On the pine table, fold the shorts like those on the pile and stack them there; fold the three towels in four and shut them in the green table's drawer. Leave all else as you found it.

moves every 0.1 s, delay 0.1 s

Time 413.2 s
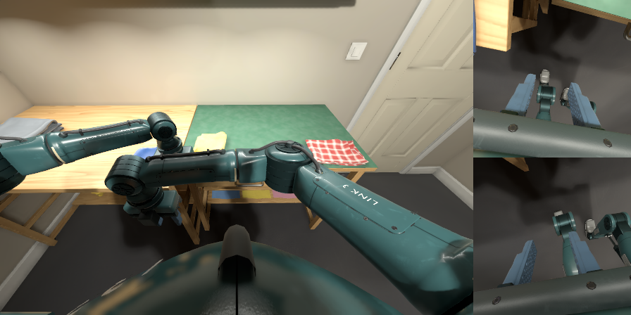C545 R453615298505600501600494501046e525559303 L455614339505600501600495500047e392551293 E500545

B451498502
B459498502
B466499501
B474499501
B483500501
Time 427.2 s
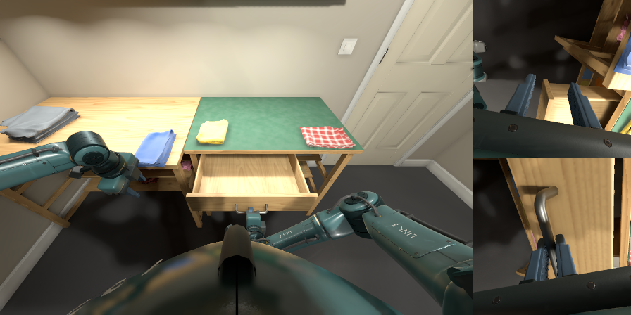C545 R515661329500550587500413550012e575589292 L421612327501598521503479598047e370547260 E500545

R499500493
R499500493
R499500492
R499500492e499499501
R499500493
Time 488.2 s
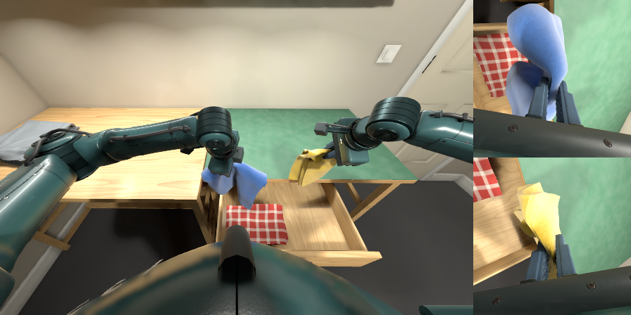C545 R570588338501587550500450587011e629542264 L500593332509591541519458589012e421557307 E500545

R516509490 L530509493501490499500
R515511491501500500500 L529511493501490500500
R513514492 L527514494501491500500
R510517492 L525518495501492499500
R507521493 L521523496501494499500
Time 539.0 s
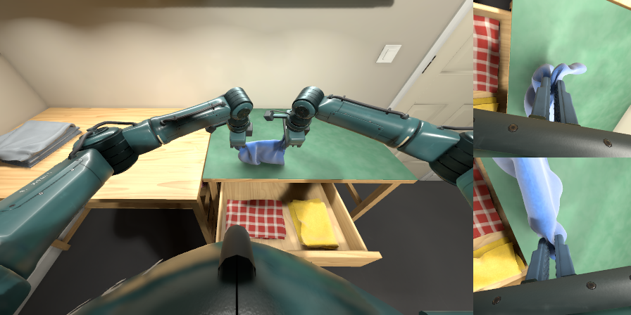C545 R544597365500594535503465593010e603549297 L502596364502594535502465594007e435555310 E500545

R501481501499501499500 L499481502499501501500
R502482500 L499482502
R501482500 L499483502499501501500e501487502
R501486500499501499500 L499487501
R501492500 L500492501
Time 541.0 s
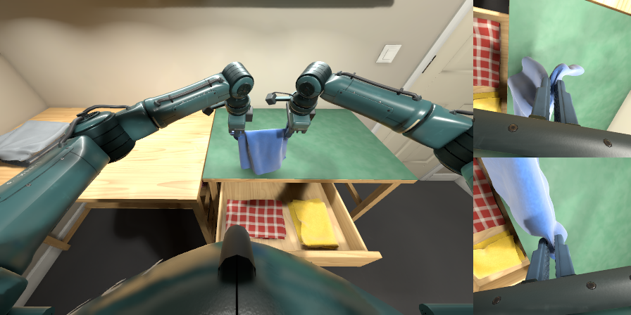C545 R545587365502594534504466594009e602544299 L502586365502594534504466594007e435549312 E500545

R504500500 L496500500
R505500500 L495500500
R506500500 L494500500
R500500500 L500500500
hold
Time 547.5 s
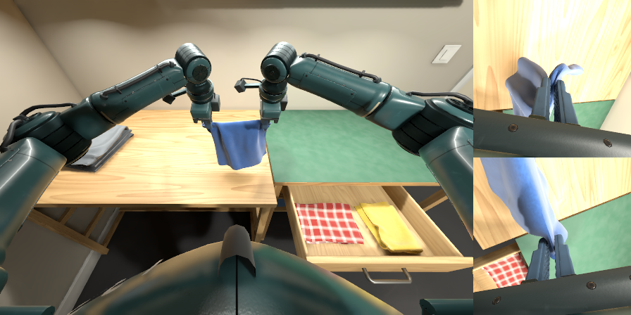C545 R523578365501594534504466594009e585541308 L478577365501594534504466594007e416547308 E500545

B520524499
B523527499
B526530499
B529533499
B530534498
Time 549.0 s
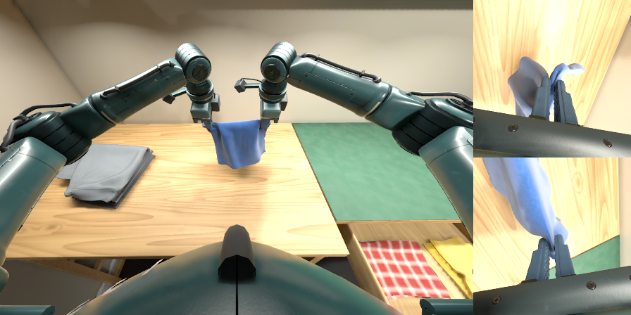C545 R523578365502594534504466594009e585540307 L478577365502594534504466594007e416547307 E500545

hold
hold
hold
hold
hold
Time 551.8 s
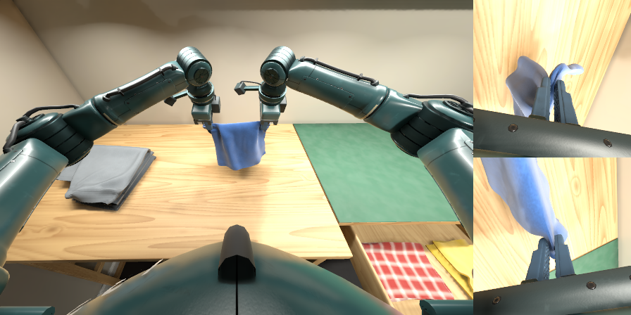C545 R523581366501594535503465594009e586543307 L478581367501593536503464593007e416549307 E500545

R500525493504498500500 L499525492503499500500
R500521484503500500500 L499522484503499500500
R500519480503500500500 L499519480503500500500
R499519479503500500500 L499518479502500500500
R500518478502500500500 L500518478502500501500
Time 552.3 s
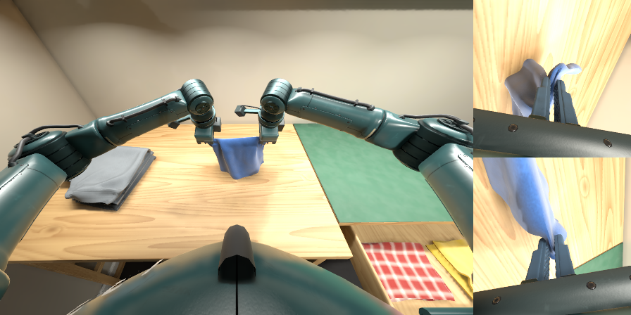C545 R523594360500591541501459591009e591550304 L478593360501591541501459591007e411557303 E500545

R500518478502500500500 L500518477502500501500
R500518478502500500500 L499518477502500500500
R499518478502500500500 L499519478502500500500
R500519478502500500500 L499519479502500500500
R500518480502500500500e505508495 L500518480502500500500
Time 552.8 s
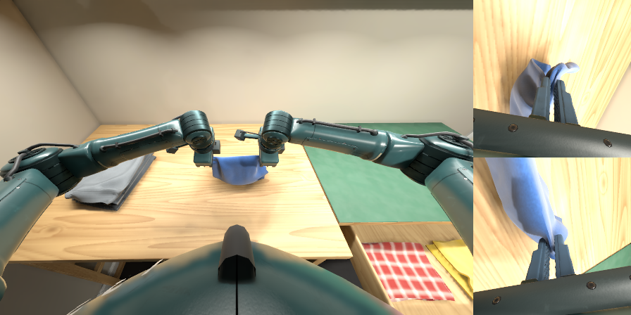C545 R523604347500589545501455589009e595557300 L478603348500590545501455589007e406564299 E500545

R500514485e503504497 L500514484502500500500
R500508491501500499500 L500508490
R500504496
L499501499
R500500500
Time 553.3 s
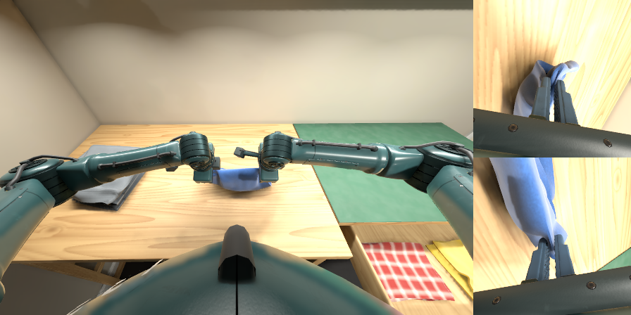C545 R523610341501588547501453588009e596558300 L478609342501589546501454589007e405566297 E500545

hold
hold
L500500500501500500500
hold
R501499500
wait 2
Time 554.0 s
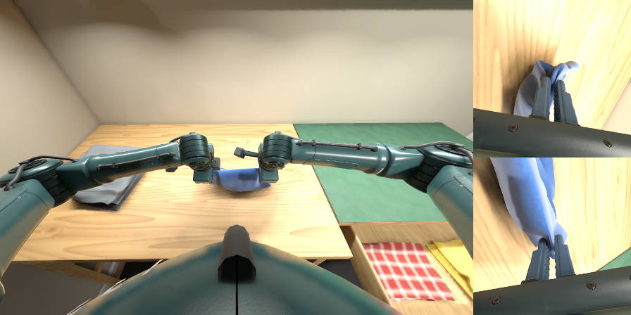C545 R523610341501588547500453588009e596558300 L478609341501588547501453588007e404566297 E500545

hold
R500504495 L500503496
R500508489 L499507490
R500512483 L499512483
R499515479 L499515479
R499517477501501501500 L499516477
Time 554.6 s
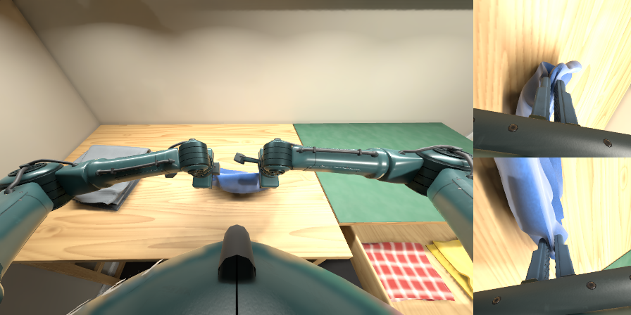C545 R523614336501588547500453588009e597562298 L477613336501588547501453588007e403569294 E500545

R500517476 L499517477e497507494
R500517476499500500500 L499517477499500501500
R499518477 L499517477498500501500
R499518477498500500500 L499517476498500500500
R500517476497500500500 L499517476498500500500
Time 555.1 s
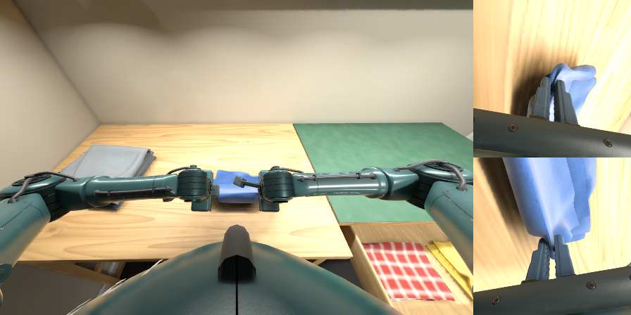C545 R522623322500589546502454589009e597568295 L477622323500589545501455589007e402574291 E500545

R500516474496500500500 L499516475496500500500
R499514475495500500500 L499514475494500500500
R499510481495500500500 L500510480495500500500
R500507487496500500500 L500507487497500500500
hold
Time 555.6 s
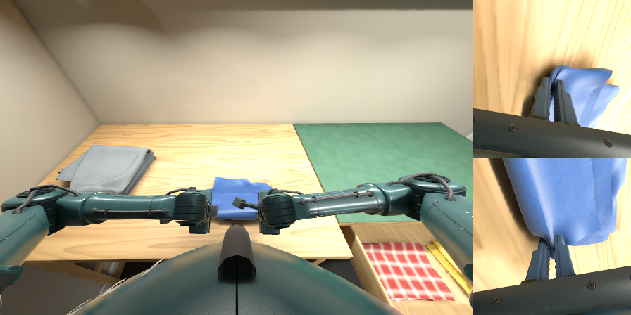C545 R522630311500592540502460592009e597573293 L477629311500592539501461592007e401578287 E500545

hold
hold
R500502497494500500510e500495503 L500501498495500501507
R500502496490500500514 L500501496491500501515
R501502496490499500500 L500501497491500500500
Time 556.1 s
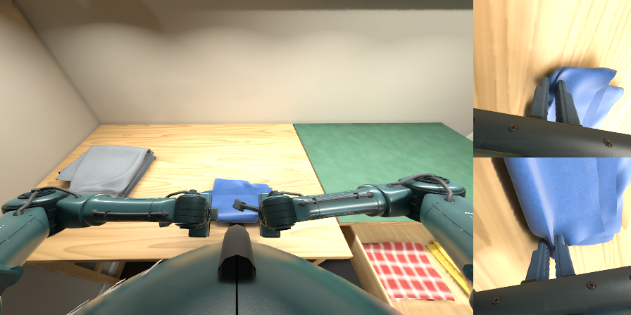C545 R522631309500594534502466594017e597572293 L477630310500594534501466594019e401578288 E500545

R500501497490500500508 L500500496491500500507
R500500496490500500500 L500500496491500500500
R500499496491500500507 L500500496491500500507
R500500496493500500500 L500500496493500500500
R500500497496500500507 L500500496496500500508
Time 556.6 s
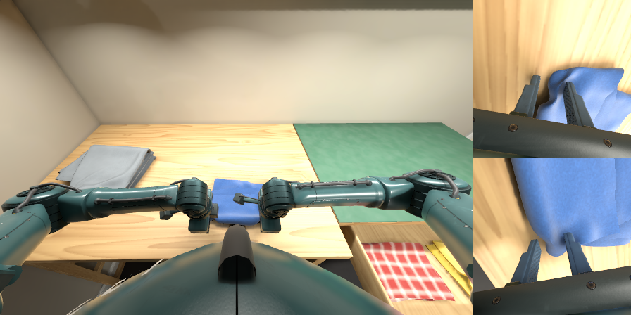C545 R522631307500599517502483599037e597571294 L477630307500598517501483598036e402577289 E500545

R500501496498500500500 L500501496
R500501497 L500501496
R500501498
hold
hold
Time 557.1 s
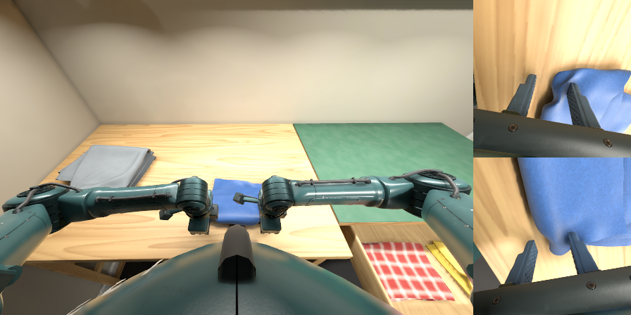C545 R522631305500599515502485599044e597571294 L477630306500599515501485599044e402578288 E500545

R501494500 L498494500
R504486500499500500503 L495486501
R507478502499499500500 L493479503499499500500
R509473505 L491474506498499500500
R512473509499500499500 L489473510
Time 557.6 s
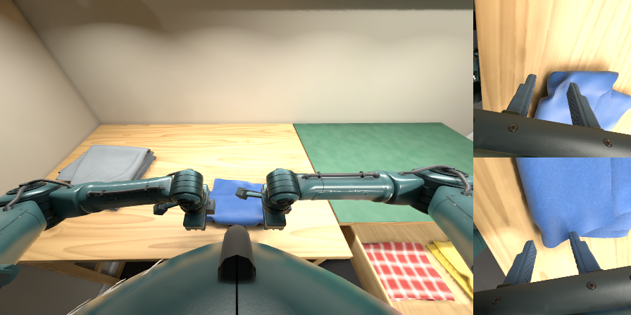C545 R525622306499599514501486599047e600566294 L474622307500599514500486599044e399573289 E500545

R513475512498500499500 L488476514498500500500
R514479516498500500500 L487480518497500500500
R514482520498500500500 L487482522
R514486523498500500500 L488485525498500500500
R513489524498500500500 L489488525
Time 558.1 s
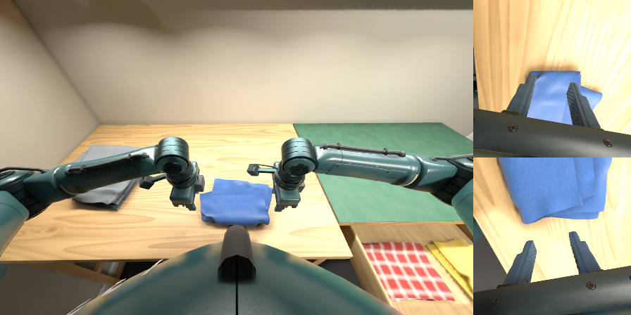C545 R533611316500599510500490599047e606558293 L467610317500600510501490600044e395566290 E500545

R510493519 L492492520499500500500
R507496512499500500500 L495496512
R503498506 L498498505
L499499502
R500500500
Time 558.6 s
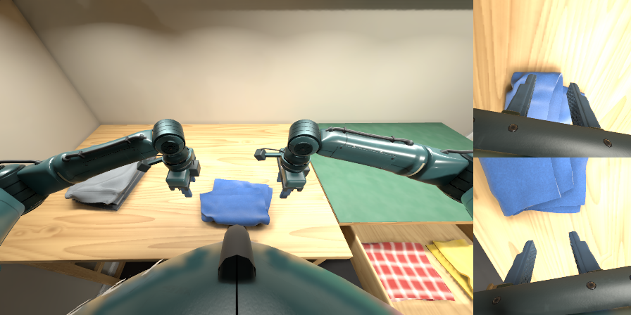C545 R536609322500600508500492600047e607557293 L464608324500600509501491600044e395564291 E500545

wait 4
R499501499
hold
hold
hold
R499502504 L504502506e505497505
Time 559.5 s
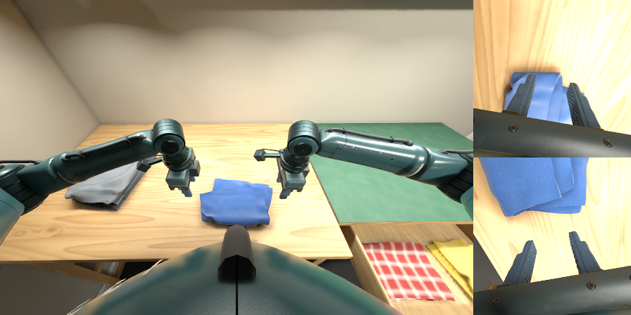C545 R535609322500600508500492600047e607557293 L464608324500600509501491600044e395564291 E500545

R496504509500500500497 L509504513
R494507515 L514506520
R492509519 L516509526
R491511519 L518512527
R490514518500501500500 L518514526500500501500
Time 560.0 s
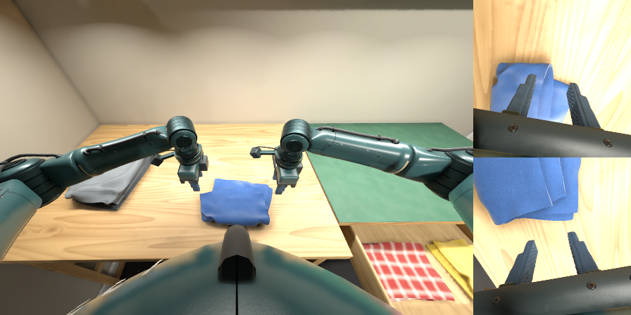C545 R532612329500600508500492600044e601559296 L471611333500600508501492600044e404565297 E500545

R490515515496504501500 L517515522496504501500
R491516513492507501500 L515516517491508501500
R492518511490509501500 L513518514490509501500
R492519508490510501500e483507507 L511519512490509500500
R494515505493508501500e487505505 L508515508492507500500
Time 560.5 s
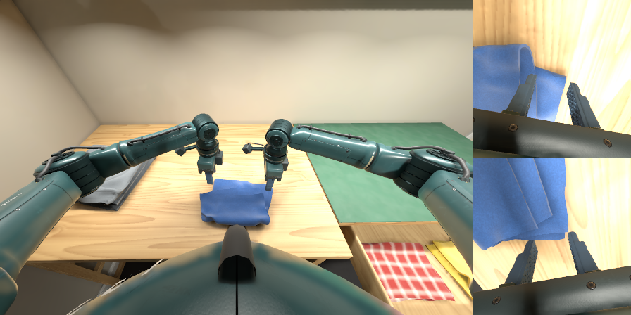C545 R527622336499600495512505599044e591563301 L479621344498600495512505599044e420567304 E500545

R496509503496504501500 L505510504495504500500
R498504501498502500500
hold
R500500500500500500500 L500500500
hold
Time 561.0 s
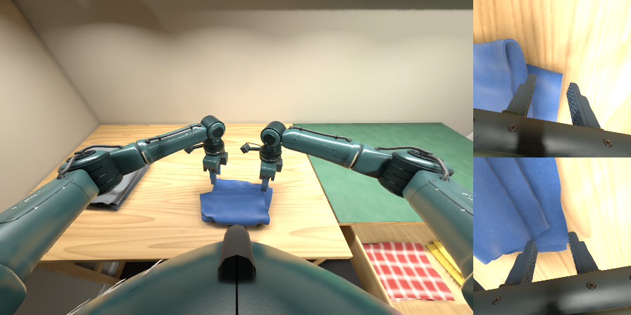C545 R526625337498599489518511598044e589564301 L481624345498599488517512598044e424567305 E500545

R500501500 L500501500
R501504500 L501504499500499501500
R502508501 L501509499500498501500
R502514501 L502514499500497500500
R502517500501500500500 L502516498500496500500
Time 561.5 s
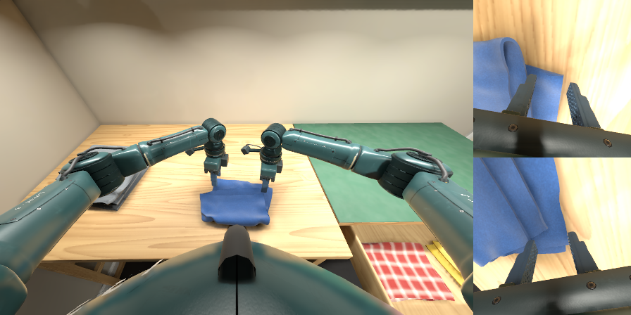C545 R526629337498599489518511598044e589566301 L482628345498599488515512598044e424569304 E500545

R502513501 L502513498500497500500
R502508501 L501508499500498500500
L501504500
hold
hold
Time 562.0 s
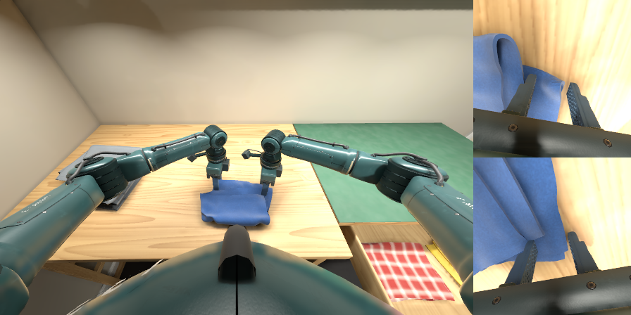C545 R527633338498599490518511598044e589567300 L483632345498599488511512599044e426571304 E500545

hold
R501502500 L500501500
L500502500
L500503500
L500503500
hold
hold
R501503500 L500504500
hold
R501502500
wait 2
R502502499
R504502498 L500503500
R505502497
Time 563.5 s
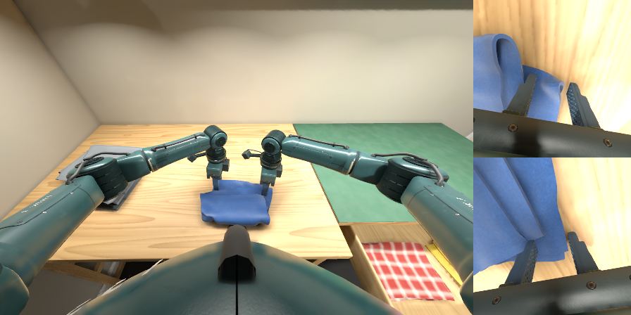C545 R527633338498599490518510598044e590568300 L483632345498599488511512599044e426571304 E500545

R506502497
R506503496
R506502496500499500500
R505502497
hold
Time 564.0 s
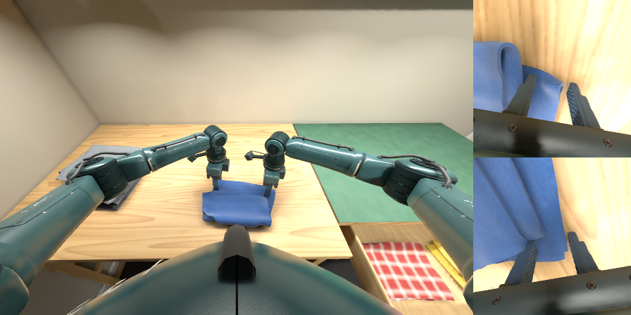C545 R530633336497599490517511598044e592568299 L483632345498599488511512599044e425571304 E500545

hold
hold
R501503499500500499492 L500503499500500500494
R501503499498500500500 L500503499499500500500
R501502498497500500490 L500503498498500500487
R501503499498500500500 L500503497497500500500
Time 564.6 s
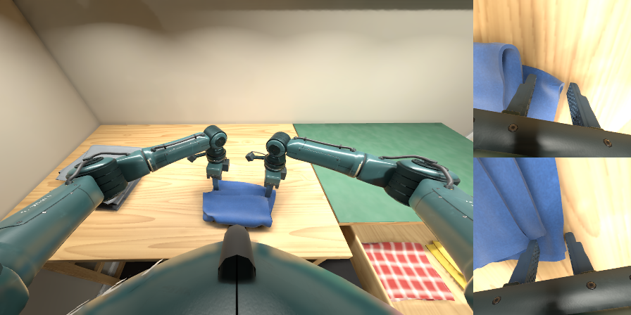C545 R530633335497599488518513598032e592568299 L483632345498599488511512599045e426571304 E500545

R501503499498500500490 L500504497497500501481
R501502498497500500490 L499504496496500501500
R501503499497500500494 L499504496495500501482
R501503499496500500500 L499503497495500501500
R501503499495500500492 L499503498495500501490
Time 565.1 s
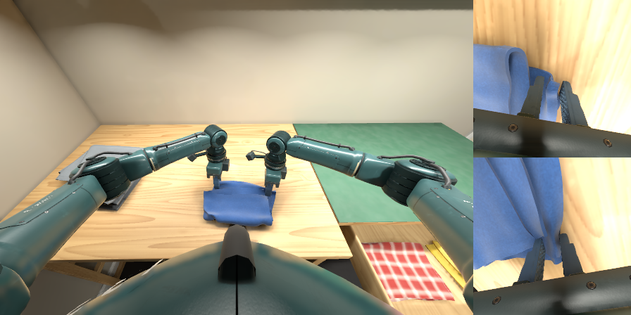C545 R530633334496598482517518597018e591568299 L483632343497598482511518598020e428571304 E500545

R500503498495500500500 L499504499495500501490
R501504499497500500495 L499505500497500501500
R501504499 L499504500
R501503500
L499504500499500500490
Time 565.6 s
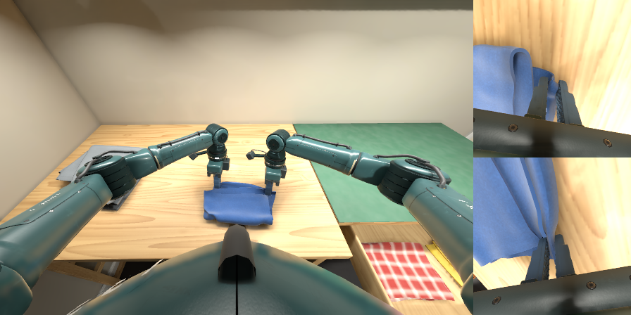C545 R530633334495597477517524596009e590568300 L483632343497597476511524596013e430571305 E500545

hold
L499505500501499500497
R501503500500500500495 L499505500501499500495
R501503500500500500495 L499504500500500501494
R501503500500500499495 L499504501500500501495
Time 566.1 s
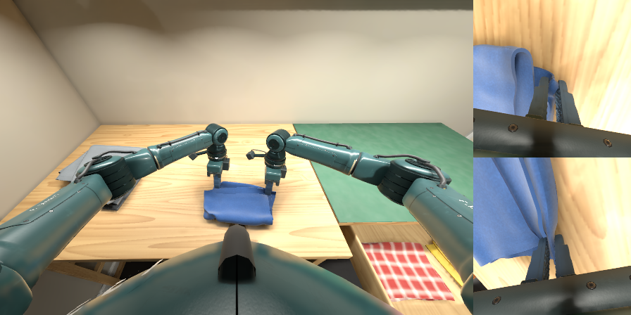C545 R530633334495597477517524596008e590568300 L483632343497597475511525596011e430571305 E500545

L499505501500500500495
L499504501501499500495
hold
hold
hold
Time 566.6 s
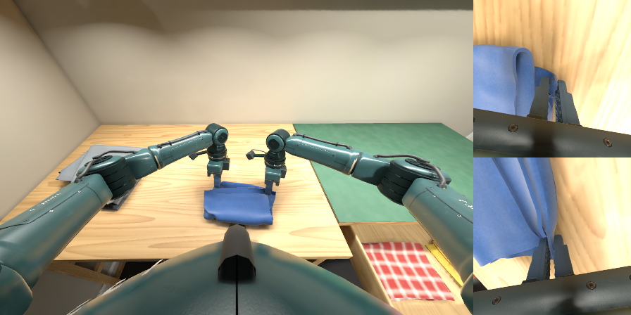C545 R530633334495597477517524596008e590568300 L483632343497597476511525596010e430571305 E500545

L499505501
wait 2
R501496498501499500500 L498497498502501500500
R500486496502499499500 L498487495503502500500
R500475495504498499500 L497475491505502499500
R500467494505497499500 L497466489506502499500
R499464492505497499500 L497464486506500499500
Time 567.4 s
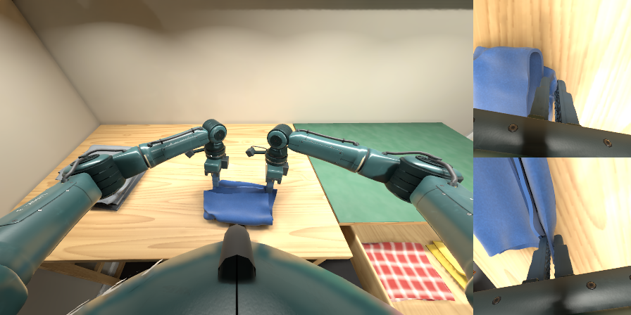C545 R530623332497598483515518597007e594564299 L482622339498599483514517598009e422568304 E500545

R498464491505497498500 L497464485505497500500
R498465490506496499500 L496464485505496500500
R498465491506496499500 L496464486505497499500e482480500
R498463495505497499500 L496462491505497499500e485472503
R498461499505497499500 L496460496505497500500e489468504
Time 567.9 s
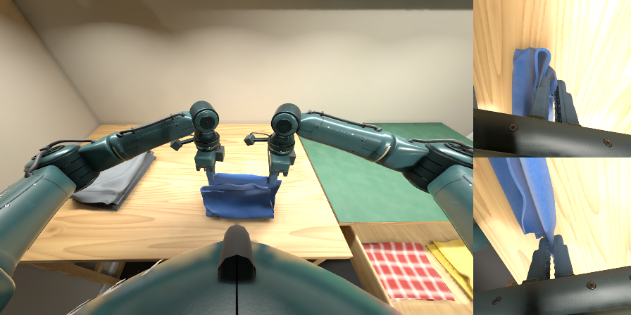C545 R528602327499600493509507599007e597556300 L480602332500600494509506599009e412559304 E500545

R498460502505497499500 L497460500505497500500e492467504
R498461505505497500500e498476505 L497460503505497500500e493465503
R498461508505497500500e499468505 L497461505504497500500e497466502
R499462510505497499500e498467504 L497461506504498500500e498466501
R499463512504498499500e497467503 L498462508505498500500e499466499
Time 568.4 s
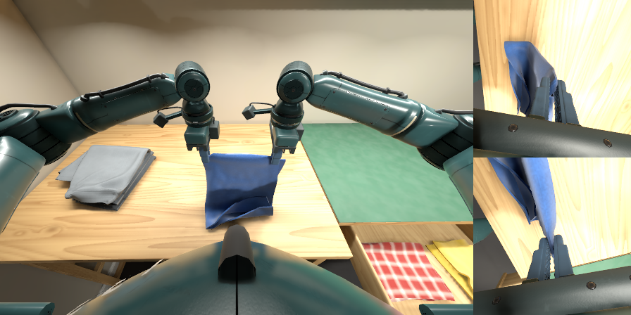C545 R527580330500600503504497600007e596541302 L478580333500600503504497600009e409540305 E500545

R499463515505498500500e496469502 L498463511505498500500e501473499
R500464520505498500500e493475502 L499464517505499500500e504476500
R500468525505499499500e491476502 L499467523505499500500e508471500
R500473531505499499500e490475501 L499473529505499500500e508476500
R500478535505499500500e488480502 L499478534505499500500
